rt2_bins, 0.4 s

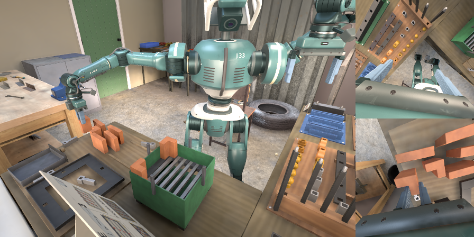R 214 -687 118, 0 0 -100, 56 83 0, 21. L 340 241 395, 0 0 -100, 0 -100 0, 110. Base. Camera 972 -78 574, -87 -14 -48, -14 99 -2

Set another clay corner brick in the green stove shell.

0 140 154 182 128 127 130 254 128 128 128 128 128 128 0 128 128 128
